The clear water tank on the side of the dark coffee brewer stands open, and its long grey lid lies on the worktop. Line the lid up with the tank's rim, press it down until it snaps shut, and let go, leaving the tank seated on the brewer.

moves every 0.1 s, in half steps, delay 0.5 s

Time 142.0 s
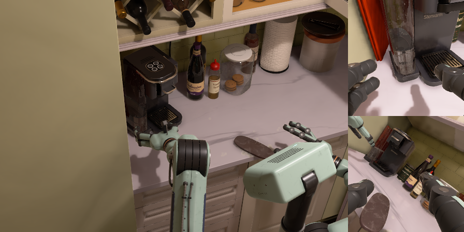C544 R606837573419491557553446566085t500439676i515532692m485561684e698790472 L477839587461539584591502541088t500556676i515446678m485446678e509748469

hold
hold
hold
hold
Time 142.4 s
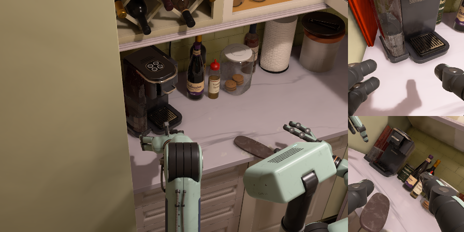C544 R606837573419491557553446566085t500439676i515532692m485561684e698790472 L484838575475554580596501529088t500556676i515446678m485446678e503737455

Rt500499500i500501500
Rt500495502i500509500m500505500
Rt500488503i500521499m500514499
Rt500477502i500543493m500523496
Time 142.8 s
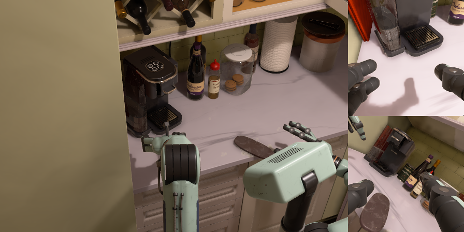C544 R606837573419491557553446566085t500439676i515532692m485561684e698790472 L485838574479557579596500526088t500556676i515446678m485446678e502737454

Rt500477499i500543490m500524494
Rt500484498i500536488
Rt500493498i500524490
Ri500514493
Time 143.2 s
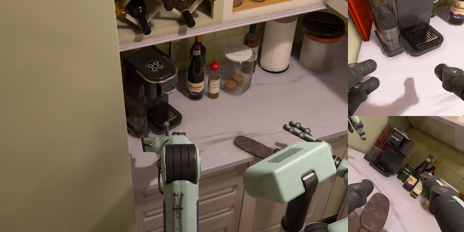C544 R606837573419491557553446566092t500435678i515536692m485564684e698790472 L485838574478557579596500526088t500556676i515446678m485446678e502737454

Rt500498499i500508496
Rt500500499i500502498m500499500 L499500498
R496500501496502499500t500504500i500497499m500495500 L498498494504500501500
R491498505491504496500t500508500i500493499m500492500 L497494490509500504500
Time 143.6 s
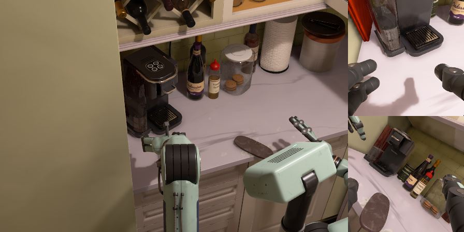C544 R606837573419491557553446566151t500410678i515579684m485589679e698790472 L485838574478557579596500526088t500556676i515446678m485446678e502737454

R483498507488506493500t500510500i500491500m500490500 L496492487516502504500
R481498507483508492500t500511500i500490500m500490500e473446507 L498492484520504505500
R479498506481510493500t500509500i500490500m500490500 L497488480524504504500
R477498506481510491500t500507499i500490499m500490499 L496486478526504505500
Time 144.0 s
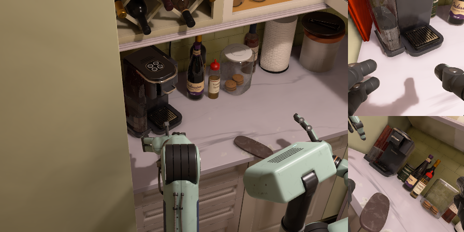C544 R606837573419491558553447566152t500409677i515588679m485589678e698789472 L485838574478557579596500526088t500556676i515446678m485446678e501737454

R477498508479510491500t500505499i500490499m500489499 L496488478529504507500
R475498509479510493500t500506500i500490500m500489500 L497488480529504507500
R475500509479510493500t500507500i500490500m500490500 L496488478528504505500
R475500509479510491500t500508500i500489500m500494500 L496488478528504505500
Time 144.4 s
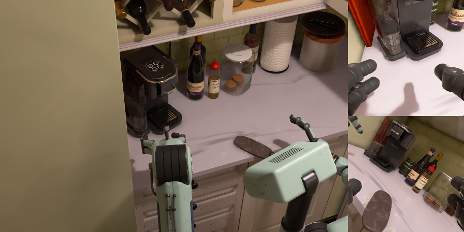C544 R602837575422501562554451569132t500422677i515576679m485576679e693779474 L484836571478546586597500525088t500556676i515446678m485446678e494736453

R475500509479508491500t500508500i500495500m500495500 L496490478529504507500
R474502511479508491500t500509500i500496500m500495500 L494490479529504507500
R475506513479508493500t500502500i500499500m500499500 L495490481529504507500
R473510516479506493500t500504500i500492500m500493500 L495490481529504507500
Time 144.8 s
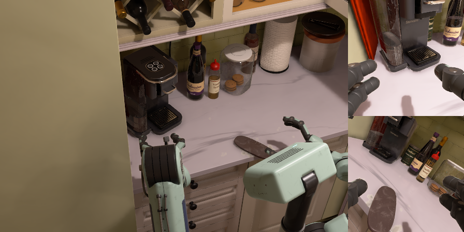C544 R597838577427515566556459572111t500430677i515564678m485563678e684766476 L484832566479527594598499522088t500556676i515446678m485446678e489738455

R472516518479504491500t500498500i500499500m500498500 L495490481529502507500
R471522523479502491500t500502500m500499500e481496528 L495490481526502505500e484538542
R472532526479498491500t500503500i500499500m500499500e504522536 L495492483524502506500e483536538
R476540527479496493500t500514500i500491500m500491500e524548541 L498492486522502506500
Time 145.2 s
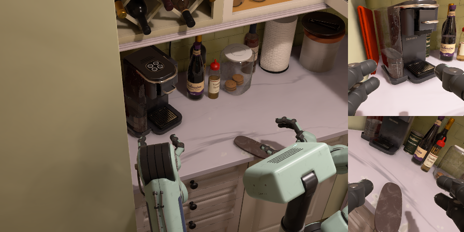C544 R592838579432529567559467574094t500440677i515556678m485556678e674755479 L483829562482507598598499519088t500556676i515446678m485446678e486743461

R485538521486494494500t500501500i500501500m500501500e534558534 L498496492516502504500
R494526514493494496500t500499500e527546524 L497498497
R498520509495496497500e505520519 L497496497504500501500
R496522509495496497500e482498524 L497498497504500501500
